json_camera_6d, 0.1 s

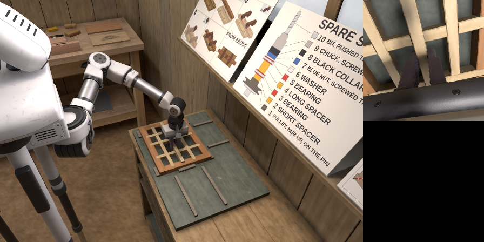R -34 116 1338, -6 78 62, -92 20 -34, 16. Base. Camera 1770, 0 -78 -63
{"arm": {"position": [-0.034, 0.116, 1.338], "rotation": [0.390, 0.588, -0.709, -0.919, 0.197, -0.342], "gripper": 0.016}, "base": [0.000, 0.000, 0.000]}

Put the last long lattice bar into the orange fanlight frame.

{"arm": {"position": [-0.034, 0.119, 1.340], "rotation": [0.392, 0.584, -0.711, -0.918, 0.199, -0.343], "gripper": 0.000}, "base": [0.000, 0.000, 0.000]}
